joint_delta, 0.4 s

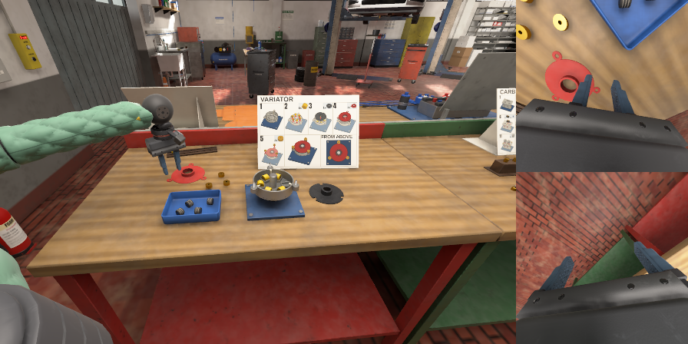R joints 115 78 -100 106 -81 102 -151, 661 -558 224, 0 0 -100, 0 100 0, 110. L joints 103 93 -100 112 -89 93 -90, 567 653 86, 0 -1 -100, -94 34 0, 36. Torso joints 623. Head 31 32. Camera 135 46 503, 73 43 -54, 51 -86 0

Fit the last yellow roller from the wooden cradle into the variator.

R496501503501499500500500 L499437486335497485306500 T501 E500500
